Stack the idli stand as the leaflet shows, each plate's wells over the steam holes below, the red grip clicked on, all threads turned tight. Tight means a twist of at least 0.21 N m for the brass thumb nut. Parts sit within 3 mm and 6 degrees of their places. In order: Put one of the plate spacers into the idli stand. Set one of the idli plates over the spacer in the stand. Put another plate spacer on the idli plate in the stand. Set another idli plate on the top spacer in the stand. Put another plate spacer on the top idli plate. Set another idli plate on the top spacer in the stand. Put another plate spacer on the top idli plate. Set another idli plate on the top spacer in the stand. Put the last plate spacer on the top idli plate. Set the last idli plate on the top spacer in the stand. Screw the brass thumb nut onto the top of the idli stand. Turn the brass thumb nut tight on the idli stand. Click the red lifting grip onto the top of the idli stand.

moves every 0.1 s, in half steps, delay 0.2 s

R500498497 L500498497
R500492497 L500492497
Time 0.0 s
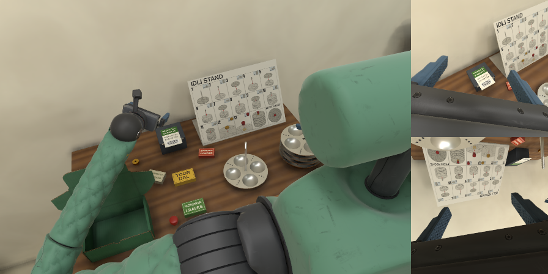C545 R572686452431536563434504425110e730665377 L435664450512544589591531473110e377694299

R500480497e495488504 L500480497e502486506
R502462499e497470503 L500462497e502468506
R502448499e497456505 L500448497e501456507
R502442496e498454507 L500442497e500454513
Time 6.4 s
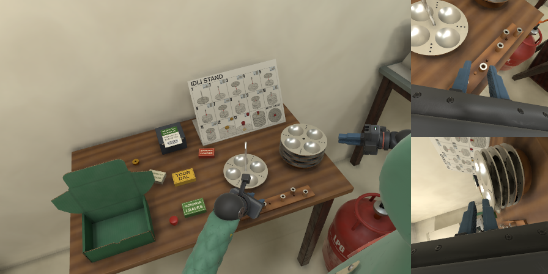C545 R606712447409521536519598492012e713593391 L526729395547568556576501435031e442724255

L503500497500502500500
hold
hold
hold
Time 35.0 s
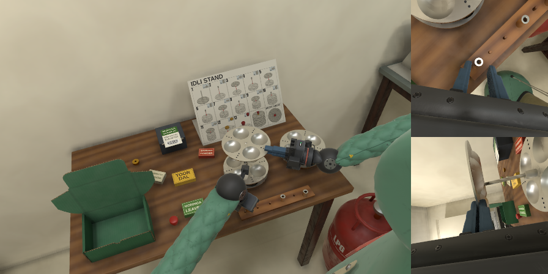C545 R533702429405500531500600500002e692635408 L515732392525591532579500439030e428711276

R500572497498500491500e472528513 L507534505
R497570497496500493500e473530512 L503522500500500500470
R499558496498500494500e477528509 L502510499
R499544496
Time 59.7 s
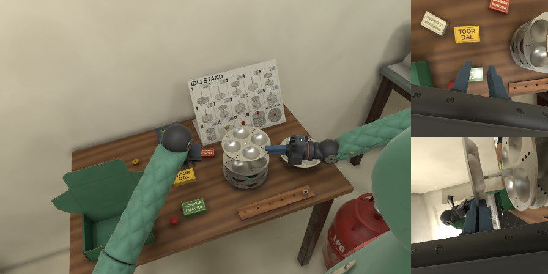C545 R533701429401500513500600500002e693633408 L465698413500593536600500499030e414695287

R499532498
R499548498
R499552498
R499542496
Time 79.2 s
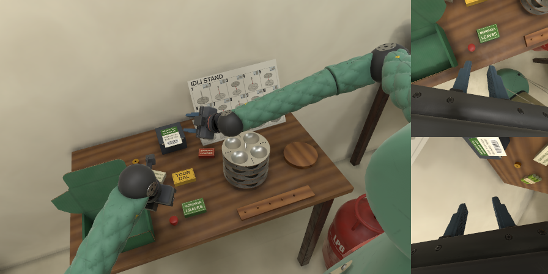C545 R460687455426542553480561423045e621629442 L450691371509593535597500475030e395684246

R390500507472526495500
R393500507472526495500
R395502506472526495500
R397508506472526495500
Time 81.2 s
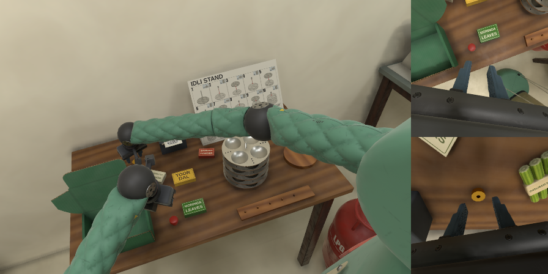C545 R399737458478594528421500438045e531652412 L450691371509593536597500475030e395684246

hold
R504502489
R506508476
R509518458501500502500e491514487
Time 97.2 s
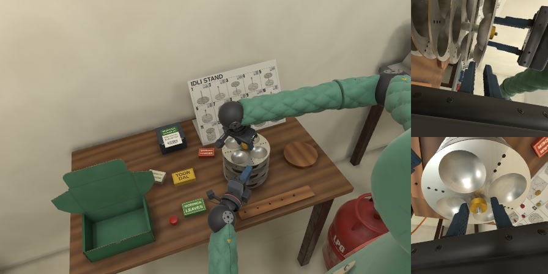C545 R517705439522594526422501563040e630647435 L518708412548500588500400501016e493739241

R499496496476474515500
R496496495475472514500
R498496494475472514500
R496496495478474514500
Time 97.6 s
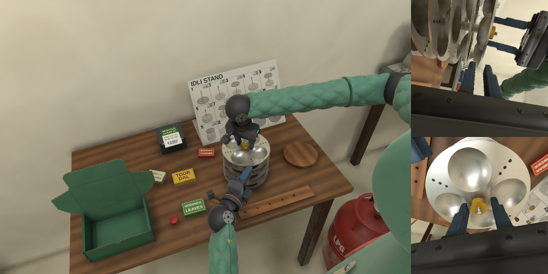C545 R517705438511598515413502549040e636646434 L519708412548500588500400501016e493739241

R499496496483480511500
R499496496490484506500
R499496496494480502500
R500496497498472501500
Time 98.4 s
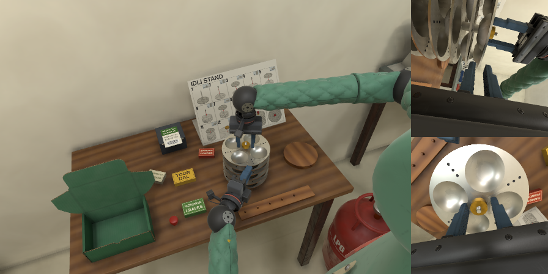C545 R517705438500600500400500508040e642645433 L518708412548500588500400501016e493739241

R500496497500410500500 L512496521
R500498497500410500500 L515496524500498500500
R499496498500408500500 L514496522
R499496496500410500500 L511496517503498500484
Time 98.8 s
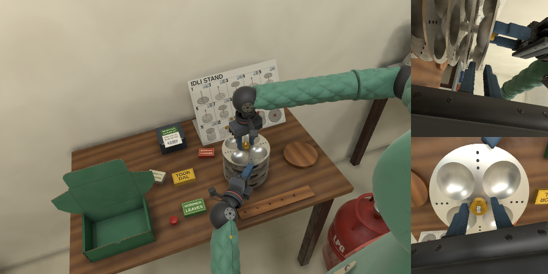C545 R517705438500600500415500448040e642641434 L520708416548500588500400501016e494739244

R499496496500420500500 L506496508
R500496497500430500500 L503496500500500500500
R500496497500446500500e495490504 L499498496
R499496496500464500500
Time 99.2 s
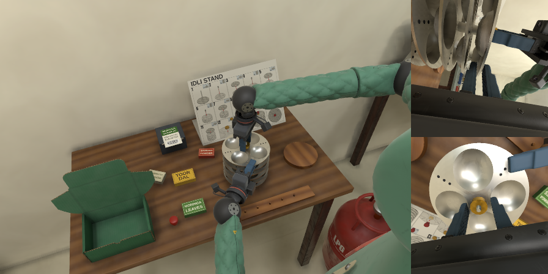C545 R517705438501600500461500408040e642639435 L523708419547500588500400500003e497739248

R497496497501480502500
hold
R500496497500500500500
R500496497
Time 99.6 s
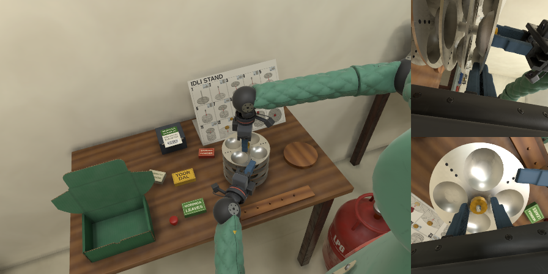C545 R517705438500600500483500401040e642637436 L522708419547500588500400500003e497739248

hold
R502498499
R503496497500500500460
hold
R500496497
hold
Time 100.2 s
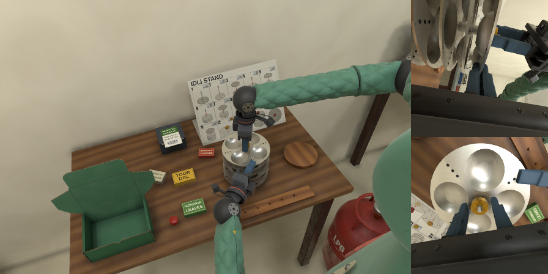C545 R517705438500600500483500401034e642637435 L522708419547500588500400500003e497739248

R499498498500502500500
R499498498500514500500
R499500498500532500500
R500500497500552500500
R500500497500570500500
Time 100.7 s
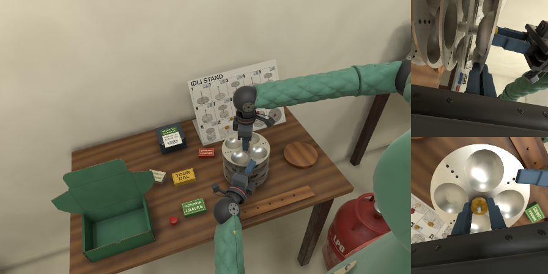C545 R517705438500600500479500402028e642637435 L522708419547500588500400500003e497739248

R499500498500588500500e496512498
R499500498500598500500
R499500498500606500500
R499500498500606500500
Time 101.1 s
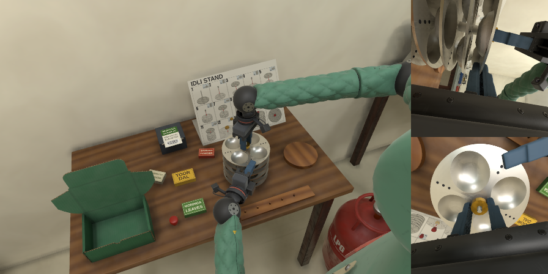C545 R517705438500600500437500423028e642639435 L522708419547500588500400500003e497739248

R500500497500606500500
R500502497500606500500
R500502497500608500500
R500502497500608500500e495520494
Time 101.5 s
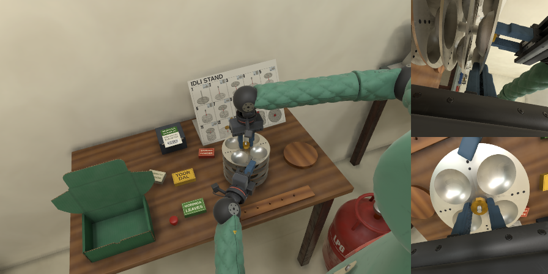C545 R517705438500600499401500487028e643643433 L522708419547500588500400500003e497739248

R500502497500608500500
R500502497500606500500
R500502497500606500500
R500502497500602500500
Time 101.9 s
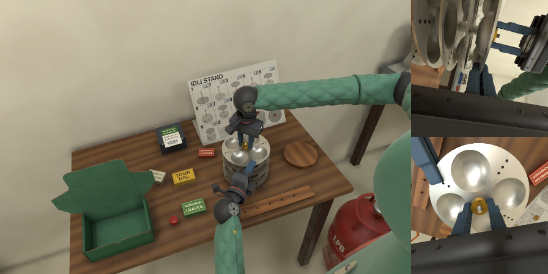C545 R517705438499600500420500560028e643647432 L522708419547500588500400500003e497739248

R500502497500576500500
R500502497500552500500
R500502497500540500500e494506500
R500502497500536500500
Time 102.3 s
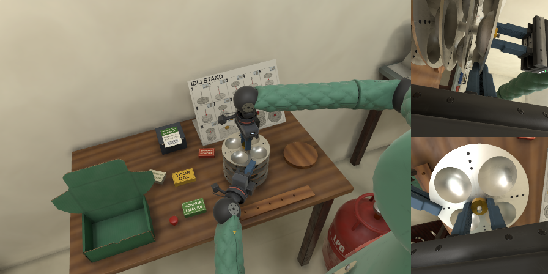C545 R517705438499600500476500597028e643652430 L522708419547500588500400500003e497739248

R500502497500536500500
R500502497499540498500
R500502497499564498500
R500502497500590500500
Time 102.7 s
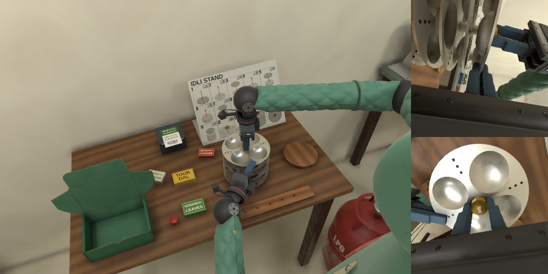C545 R517705438499600500503500600028e643653430 L522708419547500588500400500003e497739248

R500502497500604500500
R500502497500604500500
R500502497500606500500e494526490
R500502497500606500500
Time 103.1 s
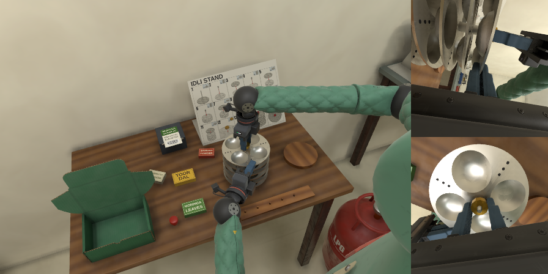C545 R517705438500600500558500582028e642657428 L522708419547500588500400500003e497739248

R500502497500608500500
R500502497500606500500
R500502497500606500500
R500502497500606500500e490532485
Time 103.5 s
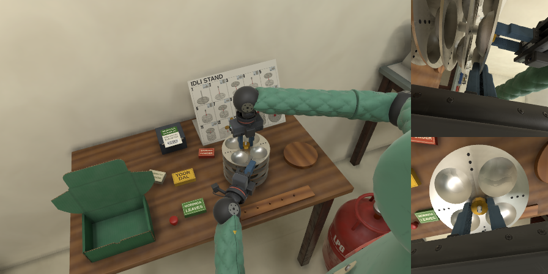C545 R517705438500600500598500519028e642663426 L522708419547500588500400500003e497739248

R500502497500608500500
R500502497500602500500
R500502497500596500500
R500502497500582500500e488528486
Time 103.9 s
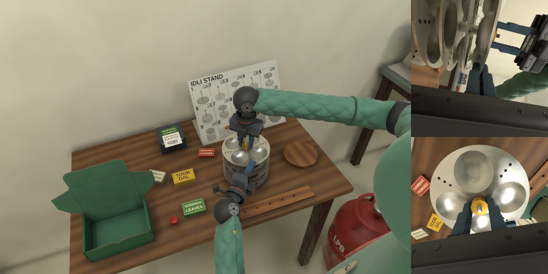C545 R517705438500600500584500446028e641669423 L522708419547500588500400500003e497739248

R500500497500564500500
R500498497500544500512
R500498497500524500500
hold
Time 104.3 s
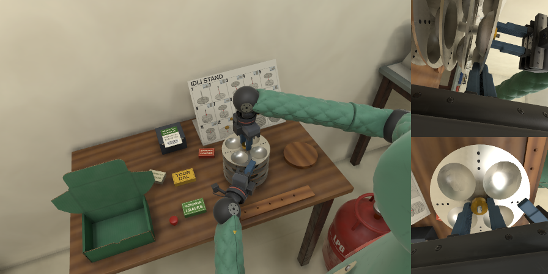C545 R517706438500600500540500408028e639675419 L522708419547500588500400500003e497739248

hold
R499496496500498500500
R499496496500484500500
R497496497500468500500
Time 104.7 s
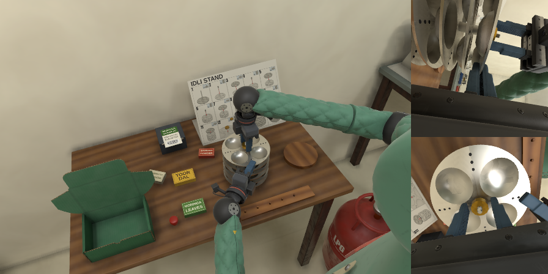C545 R518706438500600500530500405040e639676419 L522708419547500588500400500003e497739248

R499496498500446500500
R500496497500426500500
R500496497500406500500e507464520
R499498496500394500500
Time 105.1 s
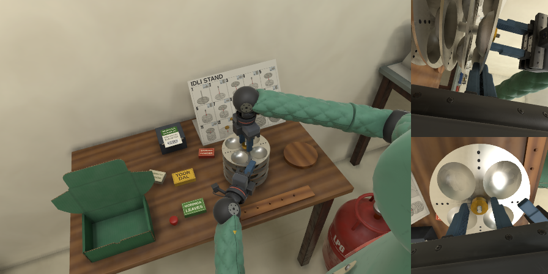C545 R517706438500600500550500414040e639674420 L522708419547500588500400500003e497739248

R499496498500388500500
R500496497500386500500
R500496497500388500500
R499496498500388500500e501466517
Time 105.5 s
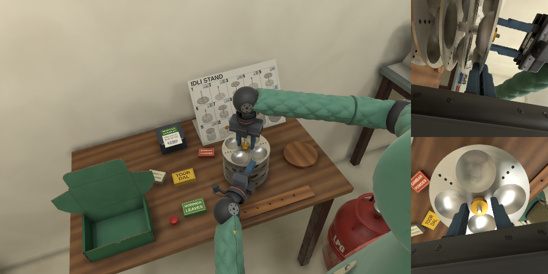C545 R517706438500600500595500470040e641667424 L522708419547500588500400500003e497739248

R500496497500390500500
R500496497500388500500
R499496496500388500500
R497496497500388500500
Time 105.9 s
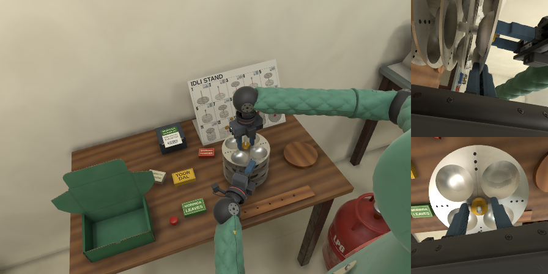C545 R517706438500600500587500549040e642660427 L522708419547500588500400500003e497739248

R499496498500388500500
R500498497500386500500e499472511
R500496497500386500500
R499496496500388500500
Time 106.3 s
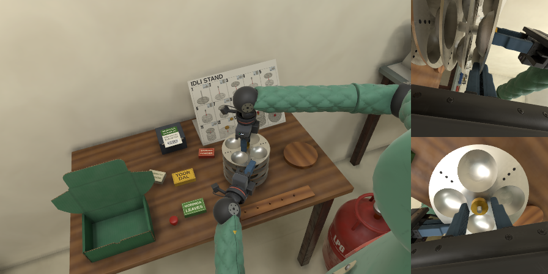C545 R517706438500600500524500597040e642655429 L522708419547500588500400500003e497739248

R499496496500386500500
R500496497500390500500
R500496497500388500500e496476511
R500496497500392500500
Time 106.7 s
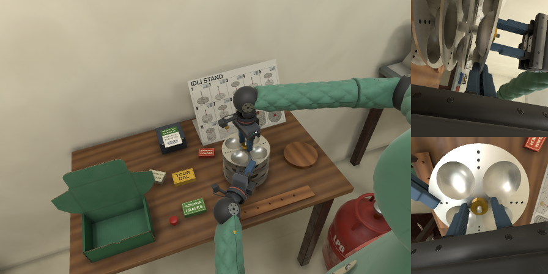C545 R517706438500600500445500584040e643649431 L522708419547500588500400500003e497739248

R500496497500418500500
R500496497500444500500
R500498497500460500500
R499498498500464500500
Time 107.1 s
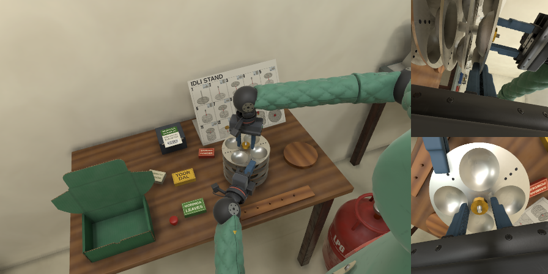C545 R517706438500600500403500525040e643645433 L522708419547500588500400500003e497739248

R497496497500464500500
R499496496500458500500
R499496496500432500500
R500496497500404500500e495482507
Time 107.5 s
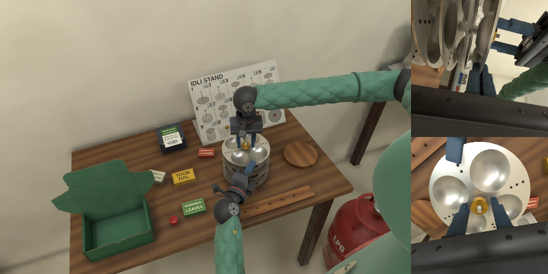C545 R517706438500600499400500497040e643644433 L522708419547500588500400500003e497739248

R500496497501392502500
R500496497501390502500
R500498497500402500500
R499496498500414500500
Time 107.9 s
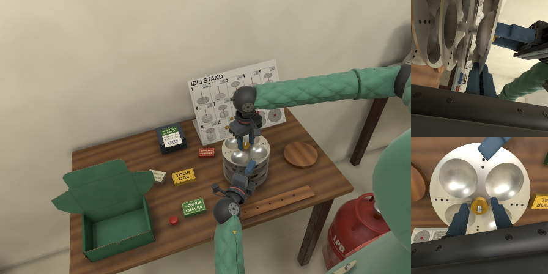C545 R517705438500600500421500439040e642640434 L522708419547500588500400500003e497739248

R499496496500436500500
R499498496500454500500
R500496497500476500500
R499496498500492500500
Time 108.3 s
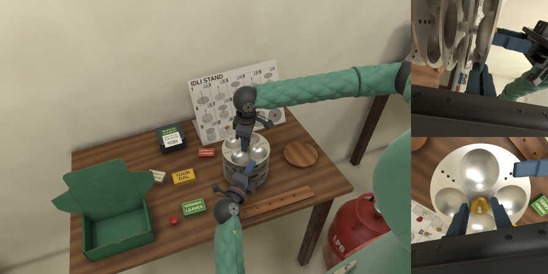C545 R517706438500600500471500404040e642638435 L522708419547500588500400500003e497739248

hold
hold
hold
hold
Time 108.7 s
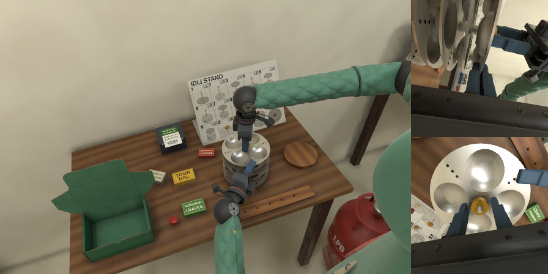C545 R517706438500600500482500402040e642637435 L522708419547500588500400500003e497739248

R502496496
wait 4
R497498497502500499460
hold
R497496497
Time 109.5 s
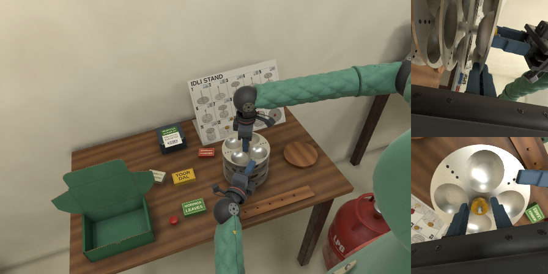C545 R518705438500600500482500402040e642637435 L522708419547500588500400500003e497739248

hold
R500496497501502502500
R500498497501514502500e498498501
R500500497500530500500
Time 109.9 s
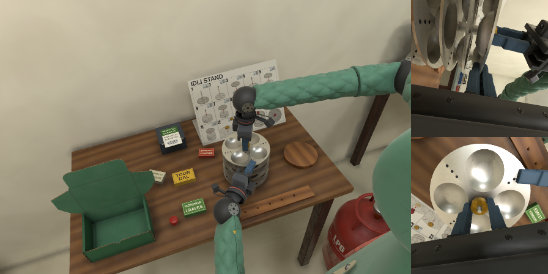C545 R517706438501600500482500402028e642638435 L522708419547500588500400500003e497739248

R499500498500550500500
R499500498500568500500
R500500497500588500500
R500500497500598500500
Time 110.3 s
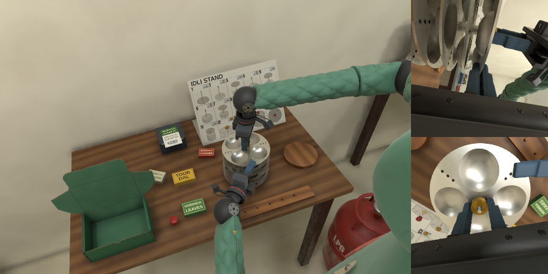C545 R517706438500600500462500407028e642638435 L522708419547500588500400500003e497739248

R500500497500606500500
R500500497500606500500e496518495
R500500497500606500500
R500500497500608500500
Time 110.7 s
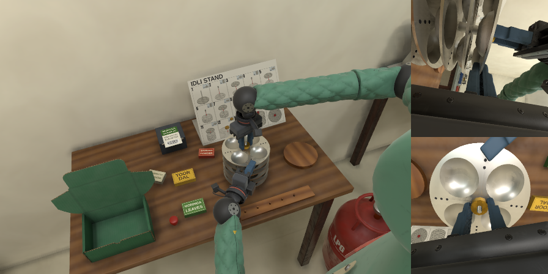C545 R517706438500600500412500452028e642642434 L522708419547500588500400500003e497739248

R500500497500606500500
R500500497500606500500
R500500497500606500500e495522494
R497500497500606500500
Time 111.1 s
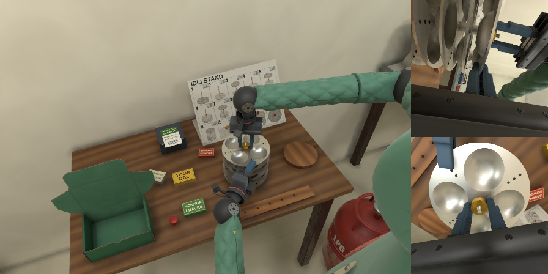C545 R517706438500600500404500526028e643645433 L522708419547500588500400500003e497739248

R497500497500606500500
R500500497500608500500
R500500497500608500500e495524491
R499500498500606500500
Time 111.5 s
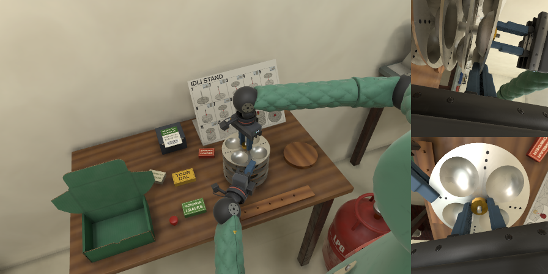C545 R517706438500600500448500586028e643650431 L523708419547500588500400500003e497739248

R499500498500606500500
R499500498500606500500
R499500498500604500500e495526491
R499500498500606500500
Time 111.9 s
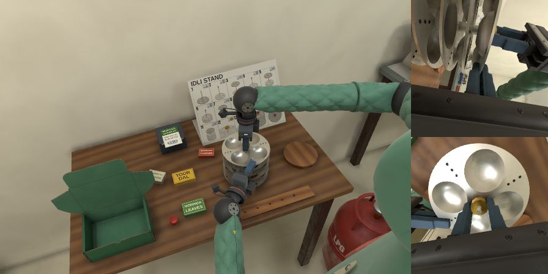C545 R517706438500600500523500597028e643655429 L522708419547500588500400500003e497739248

R499500498500604500500
R499500498500608500500
R499500498500604500500e492528488
R499500498501606502500
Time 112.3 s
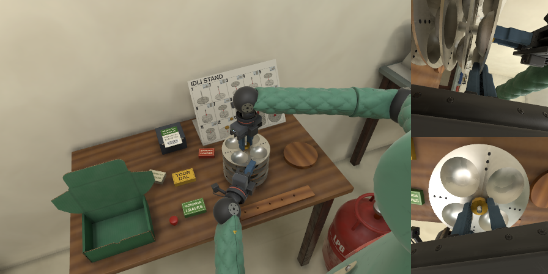C545 R517706438500600500584500554028e642660427 L522708419547500588500400500003e497739248

R499500498501608502500
R499500498500606500500
R499500498500606500500e490534485
R499500498500604500500
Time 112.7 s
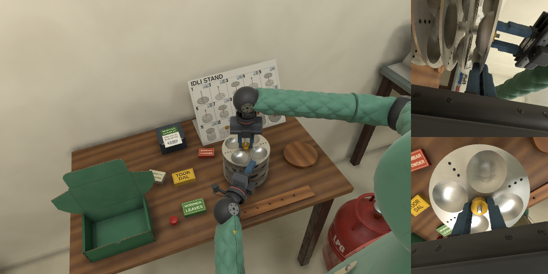C545 R517706438500600500598500481028e641666424 L522708419547500588500400500003e497739248

R499500498502594499500
R500500497502582499500
R500498497500562500500
R499496498500544500512
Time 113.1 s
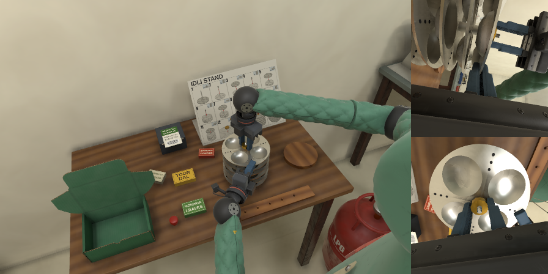C545 R517706438500600500560500420028e640673421 L522708419547500588500400500003e497739248

R499496498500524500500
hold
hold
R499496496500496500500
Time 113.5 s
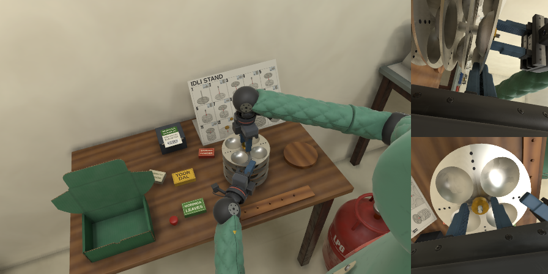C545 R517706438500600500530500405040e638677419 L522708419547500588500400500003e497739248

R499496496500484500500e501488507
R500498497501468502500
R500498497501446502500
R500496497500426500500
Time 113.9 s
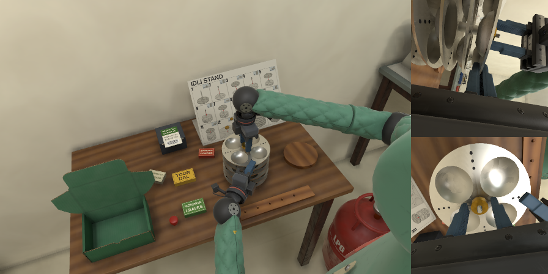C545 R517706438500600500534500406040e639676419 L522708419547500588500400500003e497739248

R499494498500406500500
R500496497500396500500
R500496497500390500500e504462520
R499498496500386500500
